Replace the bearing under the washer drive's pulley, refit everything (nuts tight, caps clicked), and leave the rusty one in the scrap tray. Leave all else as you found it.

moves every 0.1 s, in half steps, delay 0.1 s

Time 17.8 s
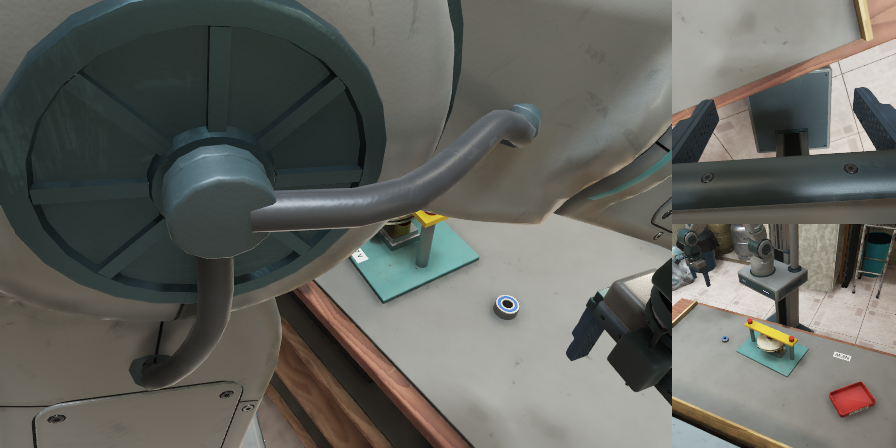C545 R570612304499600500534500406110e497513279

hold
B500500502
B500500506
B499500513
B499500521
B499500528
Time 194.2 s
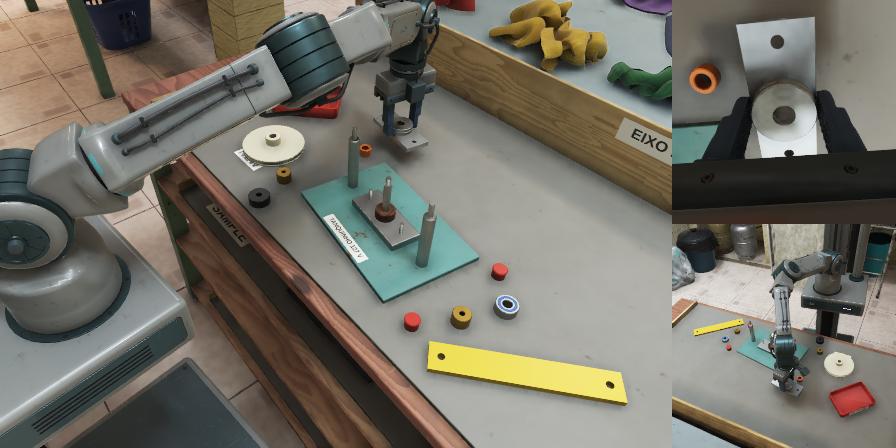C545 R539653475500600500588500548051e495577401

R500538500
R500524500
R500510500
hold
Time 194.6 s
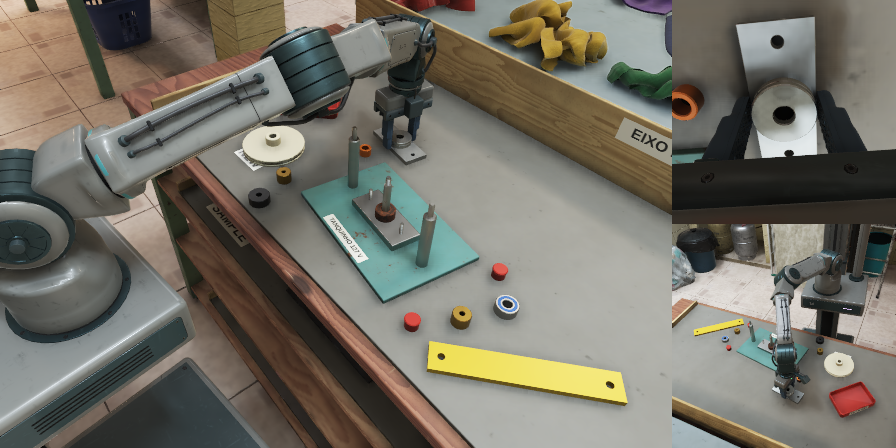C545 R539661476500600500588500548051e495582403

hold
R500506500500500500510
R500506500500500500508
R500502500
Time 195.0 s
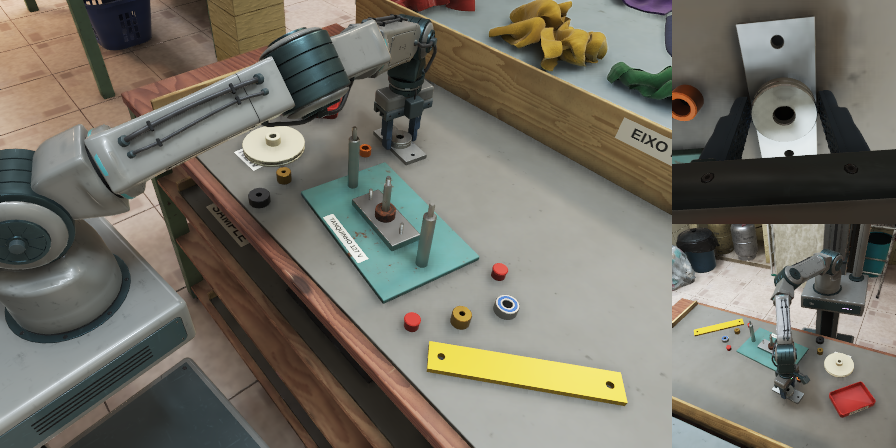C545 R539662476500600500588500548061e495582403

hold
R500486500
R500466500
R498444492
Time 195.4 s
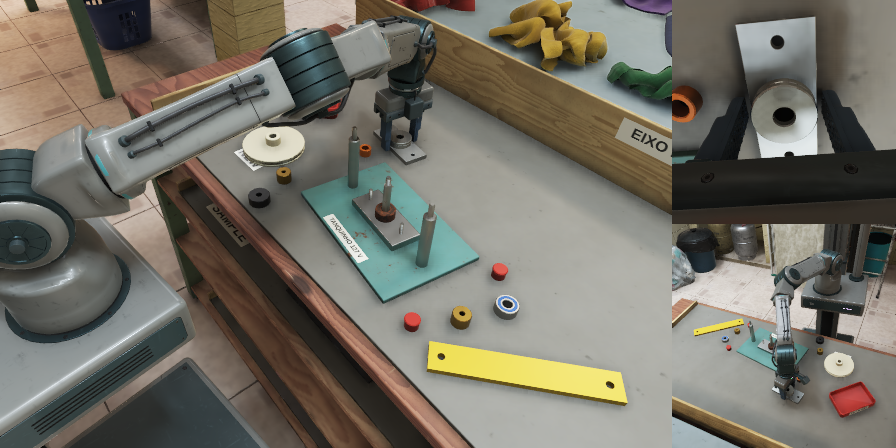C545 R539661476500600500588500548059e495582403

R496430480500502500500
R493430461500504500489e503448453
R489442441500508500500
R486456423500510500500
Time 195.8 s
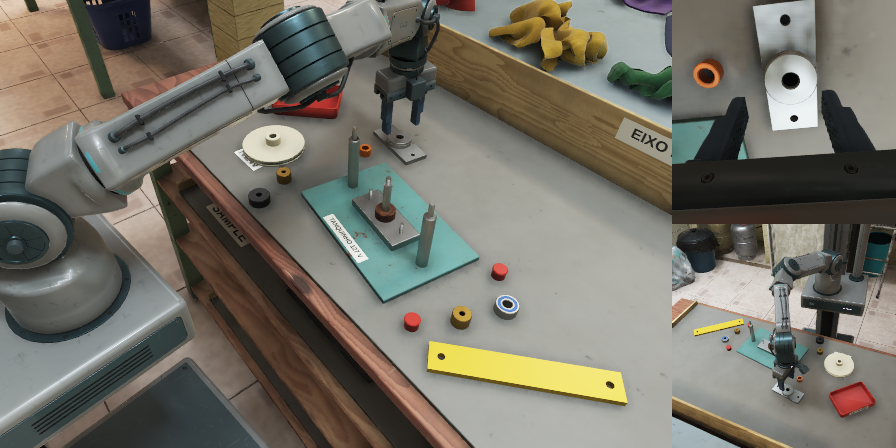C545 R538648472500600500589500546057e494572397

R480462410501512502500
R479462400501512502500
R478462398498512501500
R478464398498512501500e474442412
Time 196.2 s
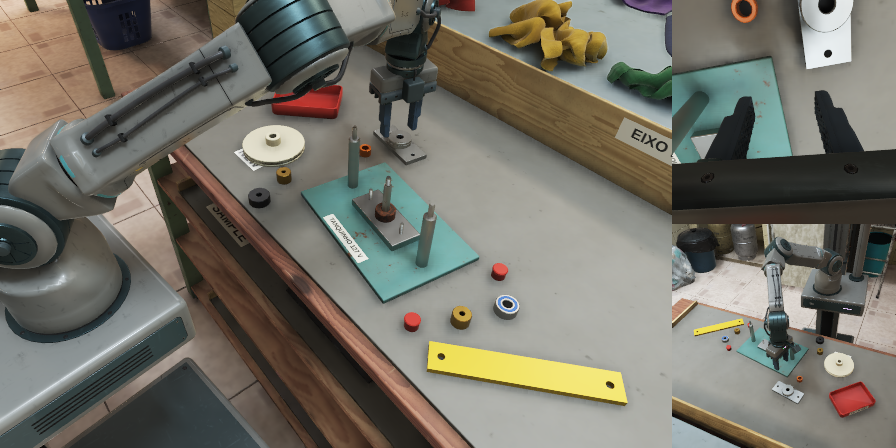C545 R535639453500600501592499539048e493558379

R479464400501512502500
R481464399501512502500
R481466408500512500500
R483478420498510501500
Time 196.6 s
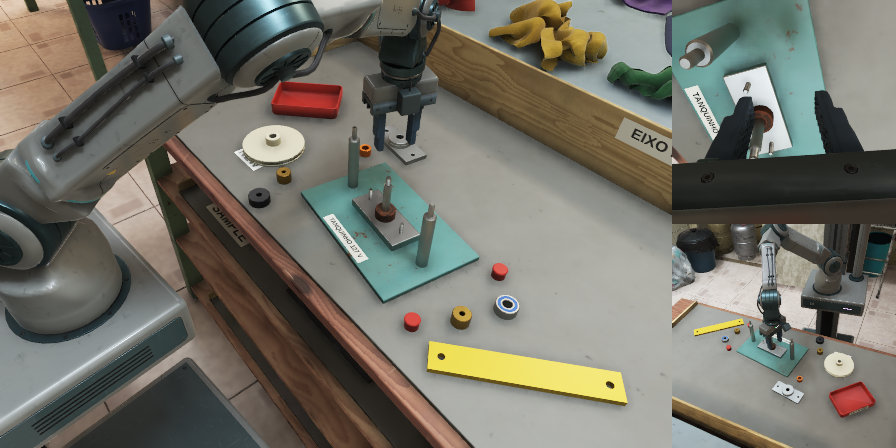C545 R530631431500600501595500530048e486545360

R486494431499508502500
R492514450501506502500e487492464
R494530473e502506479
R497530490e508510493
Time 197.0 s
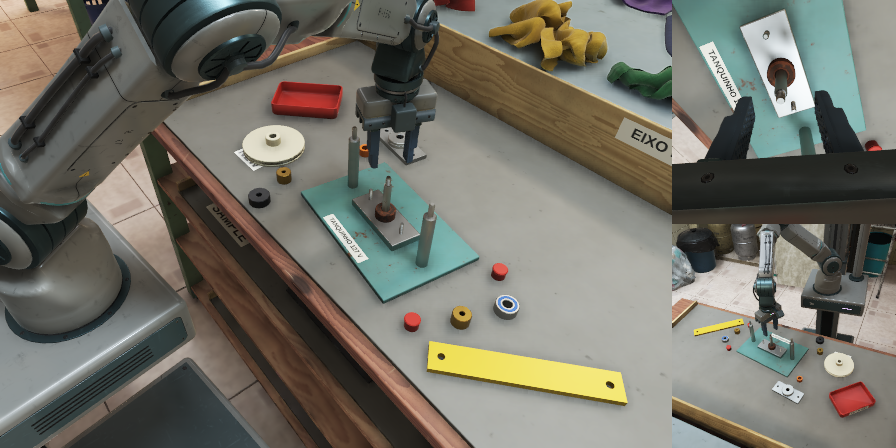C545 R527631416500600501597500524048e480539349

R499516498498500501500e506506500
hold
hold
R500516500
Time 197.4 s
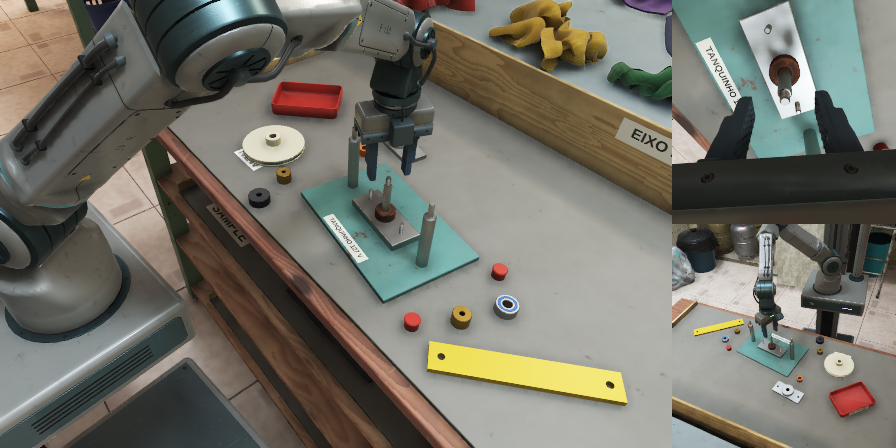C545 R527634415500600500597500524048e481540349

R500532500
R500548500
R501556498
R500560500
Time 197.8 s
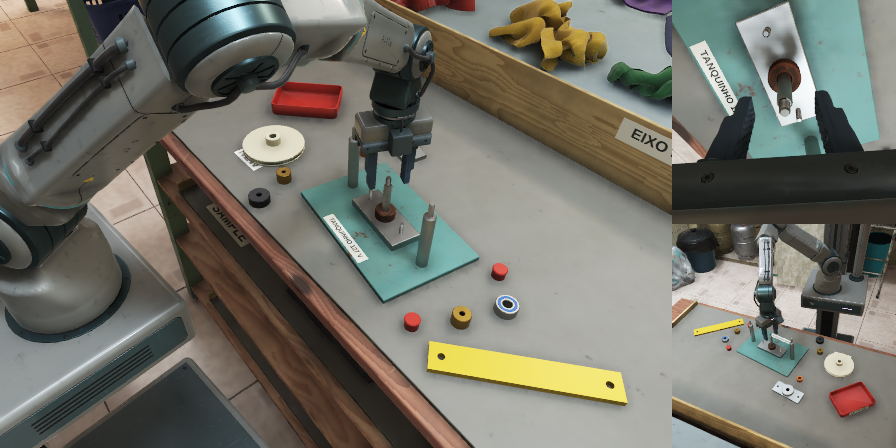C545 R527642415500600500597500524048e484544350

R500560500
R500548500e520524503
R500534500e515520500
R500524500
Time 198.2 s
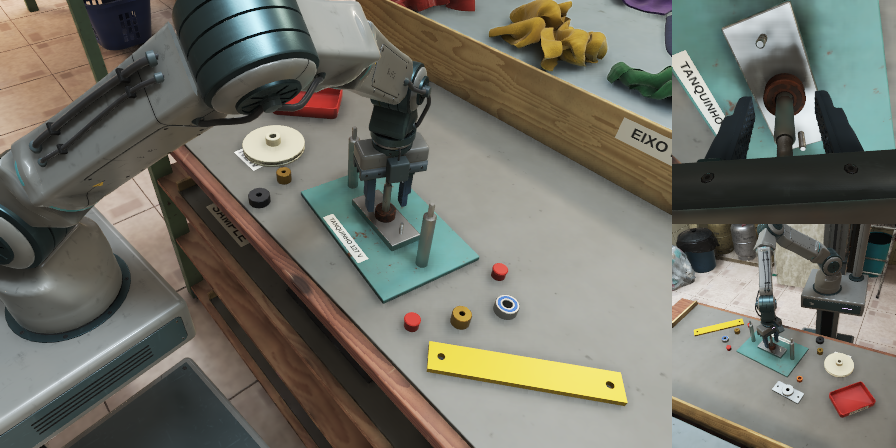C545 R527652415500600500597500524048e488548351

R500518500
hold
hold
R500498500500500500472
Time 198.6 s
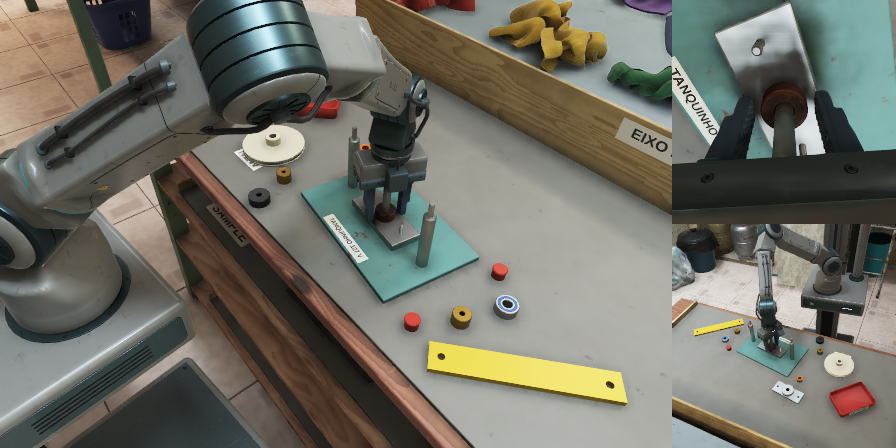C545 R527656415500600500597500524048e489550352

hold
R500500500
hold
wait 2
R500492500
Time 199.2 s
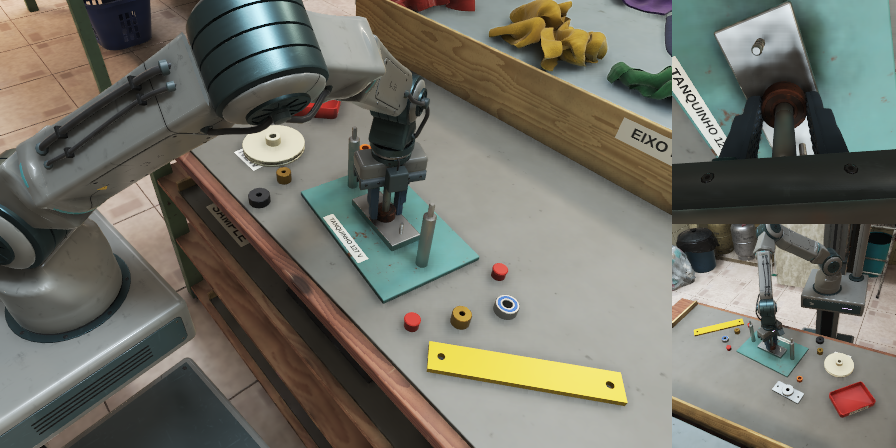C545 R527656415500600500597500524034e489550352

R500484500
R500476500
R500470500
R500462500
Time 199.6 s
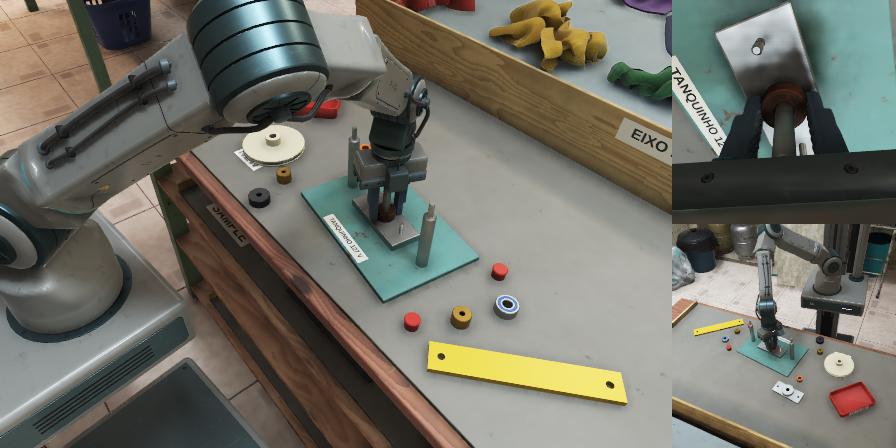C545 R527656415499600500597501524034e489549352

R498454501
R498454501
R498436501
R500436500
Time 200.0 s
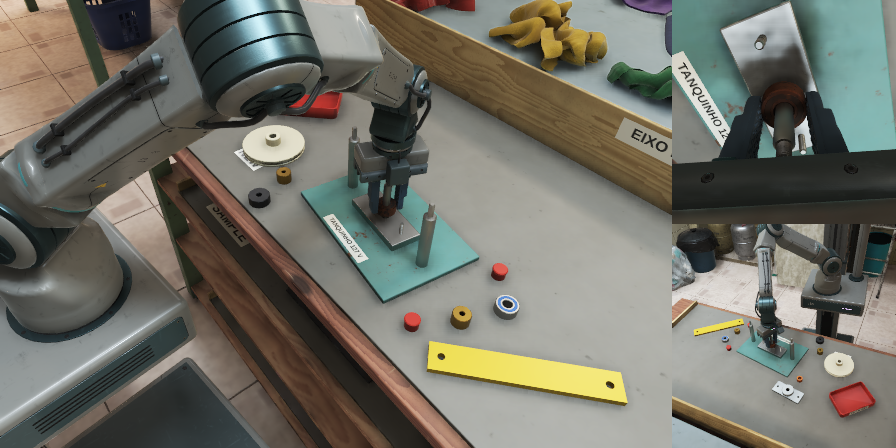C545 R527652415499600500597501524034e487548351

R498450499
R499490498
R499502498
hold
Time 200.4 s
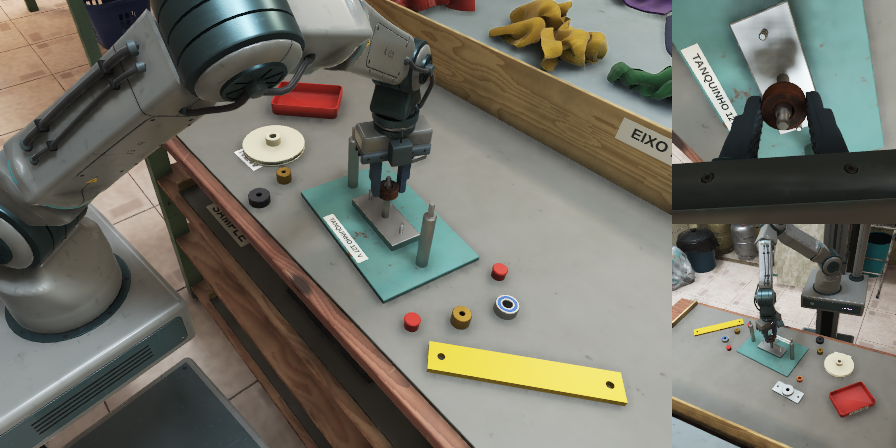C545 R527643415500600500597500524034e484543350

hold
R499480498
R498454499e493494492
R498426501e483484491
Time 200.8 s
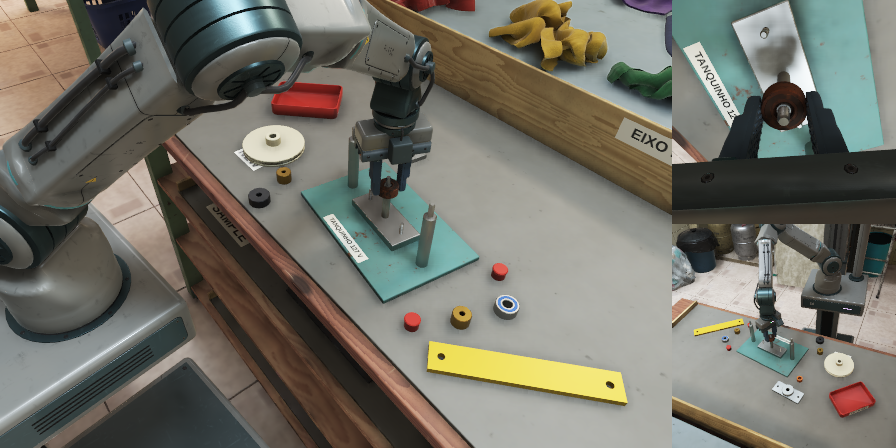C545 R527639415500600500597500524034e483542349

R501432502e474472497
R497432511e475472507
R491436526500498500500
R484454544500496500500
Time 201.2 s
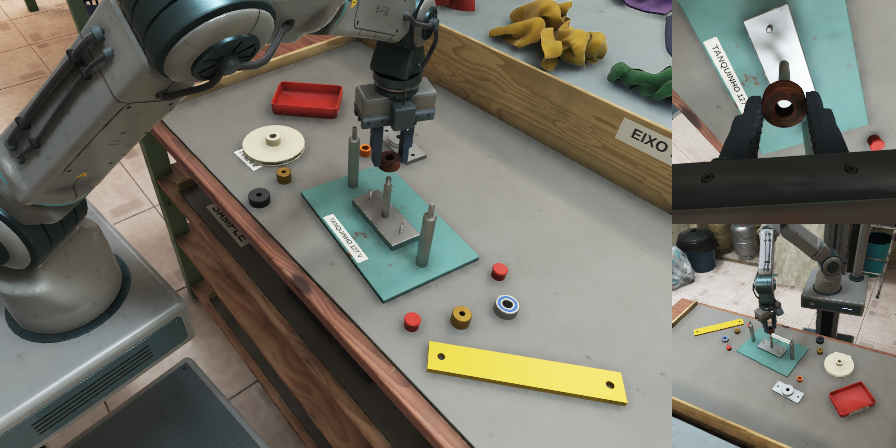C545 R526625417500600500597500524034e479538349

R477478565500494500500
R473496585500494500500
R466504596500494500500
R463508601500492500500e521518565
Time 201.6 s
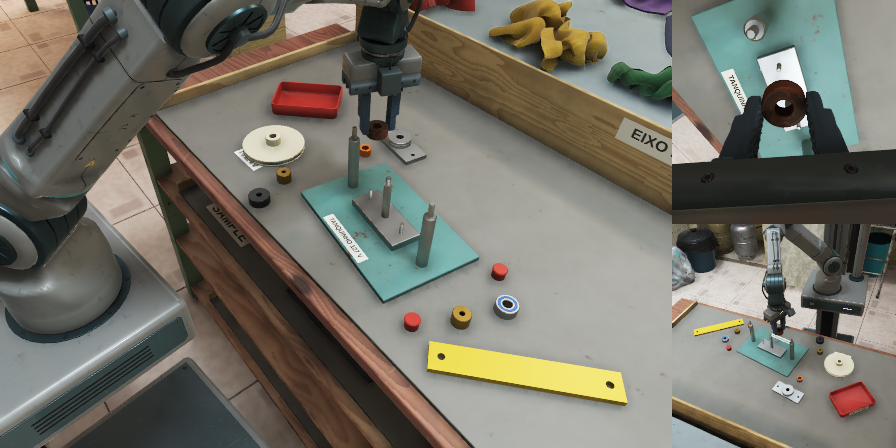C545 R521621432500600500596500528034e479537357

R463508603500492500500e522524568
R464508604502492499500
R465508606502492499500
R464506604500492500500
